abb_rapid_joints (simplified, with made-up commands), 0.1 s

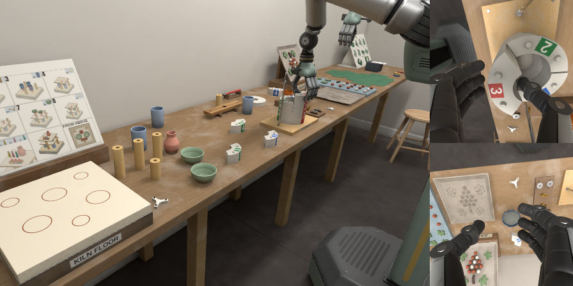R joints -27 138 27 105 -68 37 45, 502 -370 352, 0 0 -100, 0 100 0, 49, tips 0 -35 144, 23 33 146, 0 33 146, -23 33 146. L joints 110 14 -123 101 -60 19 -16, 490 63 153, -8 1 -100, 98 -20 -8, 49, tips 0 34 145, 23 -33 146, 0 -33 147, -23 -33 147. Torso joints 756. Base. Camera -112 1311 536, 60 -67 -44, -73 -68 5
T_ROB_R: MoveAbsJ [-27.5,137.8,27.3,104.8,-67.9,36.9,45.3], v10, fine, tool0;
T_ROB_R: g_MoveTo 49.4;
T_ROB_R: Set_thumb [0.0,-34.5,144.4];
T_ROB_R: Set_index [23.0,32.6,146.3];
T_ROB_R: Set_middle [0.0,32.6,146.3];
T_ROB_R: Set_ring [-23.0,32.6,146.3];
T_ROB_L: MoveAbsJ [110.3,13.8,-123.0,100.8,-60.3,18.6,-16.5], v10, fine, tool0;
T_ROB_L: g_MoveTo 49.5;
T_ROB_L: Set_thumb [0.0,34.4,144.9];
T_ROB_L: Set_index [23.0,-32.7,146.4];
T_ROB_L: Set_middle [0.0,-32.8,146.6];
T_ROB_L: Set_ring [-23.0,-32.8,146.7];
Set_torso [755.7];
Set_base [0.0,0.0,0.0];

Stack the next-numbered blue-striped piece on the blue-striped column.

T_ROB_R: MoveAbsJ [-27.4,137.7,27.3,104.9,-67.9,36.8,45.4], v10, fine, tool0;
T_ROB_R: g_MoveTo 50.5;
T_ROB_R: Set_thumb [0.0,-35.0,144.5];
T_ROB_R: Set_index [23.0,33.4,146.4];
T_ROB_R: Set_middle [0.0,33.4,146.4];
T_ROB_R: Set_ring [-23.0,33.4,146.4];
T_ROB_L: MoveAbsJ [113.7,15.0,-121.0,102.4,-62.5,21.4,-16.2], v150, fine, tool0;
T_ROB_L: g_MoveTo 55.1;
T_ROB_L: Set_thumb [0.0,37.2,144.9];
T_ROB_L: Set_index [23.0,-35.4,146.4];
T_ROB_L: Set_middle [0.0,-35.7,146.6];
T_ROB_L: Set_ring [-23.0,-35.5,146.7];
